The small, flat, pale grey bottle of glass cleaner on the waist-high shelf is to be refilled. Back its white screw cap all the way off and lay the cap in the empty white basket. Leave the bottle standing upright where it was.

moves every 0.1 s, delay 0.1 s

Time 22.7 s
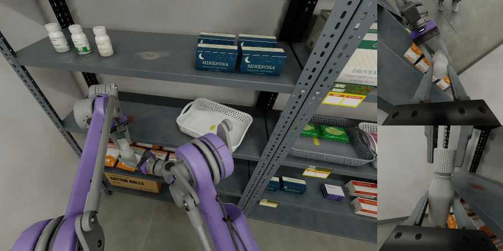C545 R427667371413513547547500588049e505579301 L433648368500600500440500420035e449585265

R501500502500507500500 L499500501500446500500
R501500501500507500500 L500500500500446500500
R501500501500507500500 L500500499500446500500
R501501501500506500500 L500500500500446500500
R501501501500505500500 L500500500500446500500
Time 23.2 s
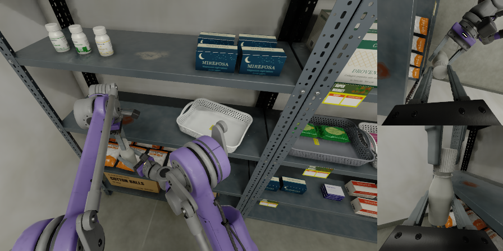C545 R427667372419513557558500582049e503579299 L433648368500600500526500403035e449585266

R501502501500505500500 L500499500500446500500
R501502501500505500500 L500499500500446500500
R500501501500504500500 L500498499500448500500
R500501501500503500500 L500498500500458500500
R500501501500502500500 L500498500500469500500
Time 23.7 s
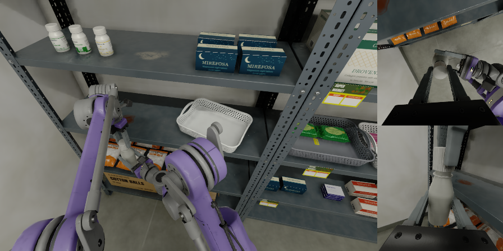C545 R427668372425513565565500576049e501579298 L432648368500600500597500477035e449585265

L500500500500483500500
R500500500
hold
hold
L500495500
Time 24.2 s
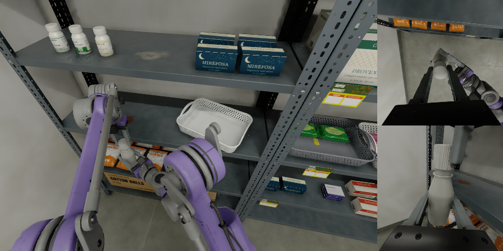C545 R427668372426513566566500575049e501579298 L432648368500600500600500498035e449585265

L500489500
L500483499
L500480499
L499482500502500501500
R500500501 L498487501505500501500
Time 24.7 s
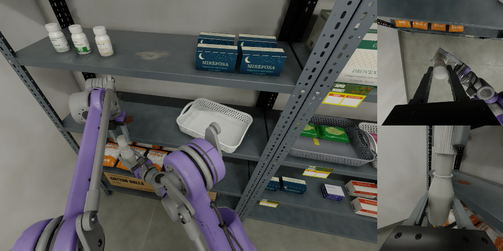C545 R427668372426513566566500575049e501579298 L432640368500600501600500498035e449585265

R499497505500501500500 L496490501508499502500
R498493510500502500500 L494492500510499503500
R497489519500504500500 L492493499511500503500
R496486529500505500500 L491494499511500502500
R493487541500506500500 L489495499511499502500
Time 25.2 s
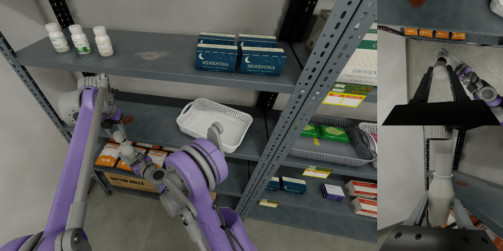C545 R426664379428514569569500572049e503577297 L429635368496598517600504499035e450575254

R491489550500507501500 L489496499510499502500
R490492554501506501500 L490497499508500502500
R490494555501506500500 L492498499506500502500
R491496556500506500500 L494499499504499501500
R491498555500505500500 L496499499503499501500
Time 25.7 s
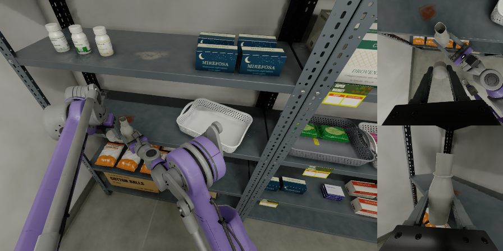C545 R421660406437513576577500564049e501583303 L424634367492595532600508501035e450569245

R490499555500505500500
R490499556500505500500
R490501555500505500500
R491502553500505500500
R492504547500505500500
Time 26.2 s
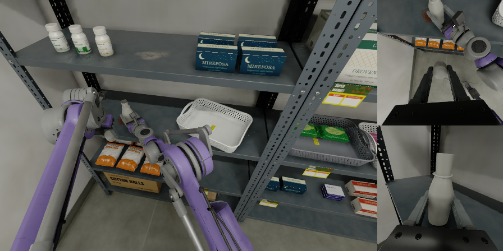C545 R416659436444513582582500557049e497598314 L424633367491594534600508502035e450568244

R493506540500505500500
R495510530
R496512520500502500500
R498512511
R498509504
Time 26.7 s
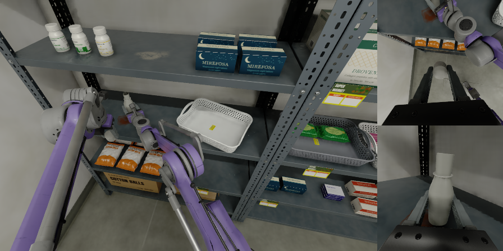C545 R414663453449513585586500552049e494611320 L424633367492594534600508502035e450568244

R499505501
hold
hold
hold
R500500500500500500531
hold
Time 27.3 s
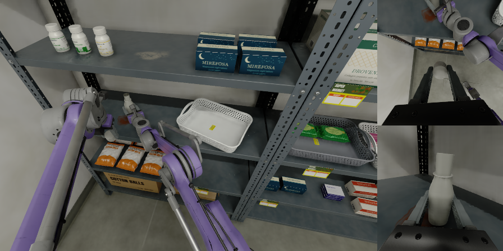C545 R413666454449513585586500551049e494614322 L424633367492594533600508502035e450569245

hold
hold
hold
hold
R502500497
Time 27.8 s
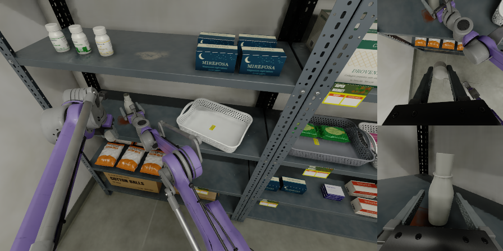C545 R413666454449513585586500551080e494614322 L424633367492594533600508502035e450569245

R505499492
R510497485
R516496477
R523496469
R528496463
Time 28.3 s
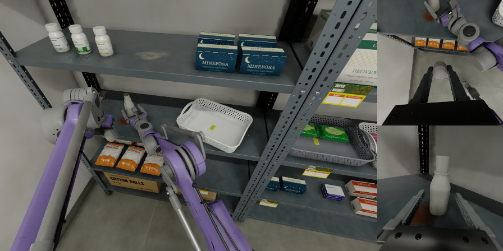C545 R419664446449513585586500551080e495606319 L424633367492594533600508502035e450569245

R532497461500499500500 L503501502501501500500
R535498460500497500500 L508503506502502499500
R536498461500494500500 L517506511503504499500
R536498462500490500500 L526508516506506498500
R537499463500487500500 L535510521508507498500
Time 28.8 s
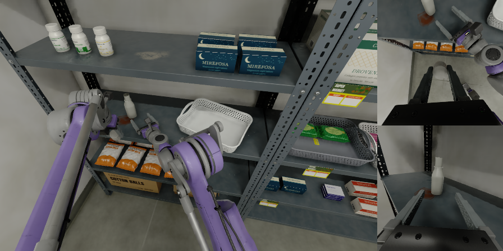C545 R436663425444513582582500557080e504589311 L429635371494593537600507498035e451569245

R537500462500486500500 L543512524510508498500
R538500463500487500500 L548512526511509497500
R539500464500487500500 L550511525512510497500
R539500464500487500500 L551510524512510497500
R539500464500487500500 L553508522512509497500
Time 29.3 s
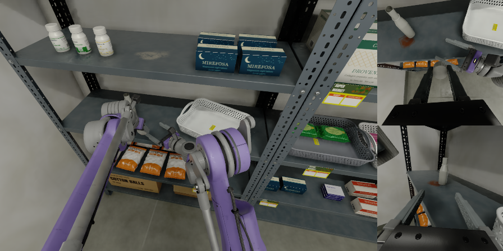C545 R459663402424513564565500576080e518579307 L456642385507582556598505481035e455570248

R539500464499487500500 L553506522513508497500
R540500464499487500500 L553504521513508497500
R540500465500488500500 L553503521511508498500
R540500465500488500500 L553503522510508498500
R540500464500488500500 L552503522508507499500
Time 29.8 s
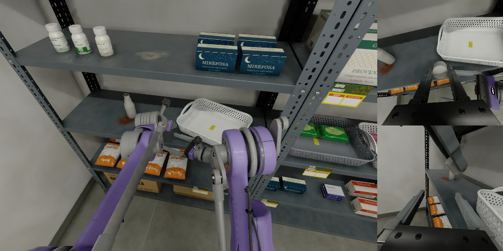C545 R480662382412513546547500589080e530576306 L485644397520568571594506468035e461573254

R541499464500488499500 L551504522505506499500
R541498464500488499500 L551506522501506499500
R540498464500488500500 L551510520497506500500
R537498466500489501500 L551515516493506502500
R533498470500491500500 L550520510490505503500
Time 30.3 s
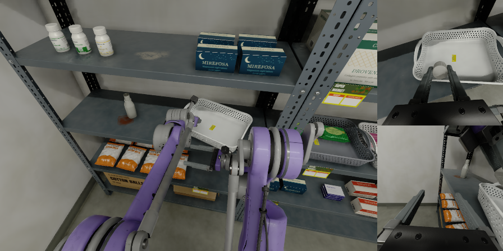C545 R499662365405513529529500596080e540575305 L510648407527568569591506458035e469582264

R526499477500492500500 L548525503488505503500
R517499484500494500500 L545530495486504504500
R510499491 L538532490486503504500
L529531488488503504500
R501500500500499500500 L520528488491502503500
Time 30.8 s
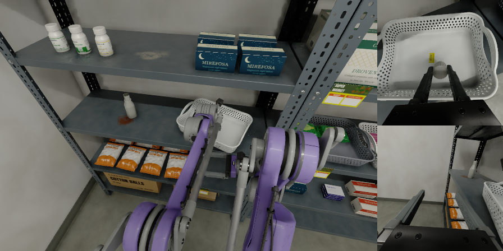C545 R509661355403513520520500598080e546574303 L533663405526583549587501451035e482601276

L513525492494501502500
R500500500 L508520495497501501500
L503514498
L500508499
hold
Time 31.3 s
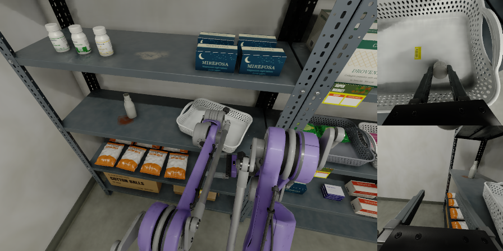C545 R509661355403513519519500598080e547574303 L539674402525587542586500449035e486610279

L500501500
hold
hold
L500501500499500500517
hold
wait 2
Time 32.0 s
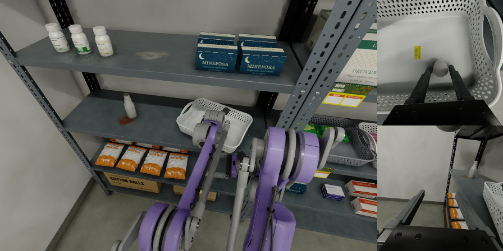C545 R509661355403513519519500598080e547574303 L539674402525588541586500449051e487610279

R500500500
hold
L499497501
L499492501501500500500
L496484503502500500500
L491476506504499499500
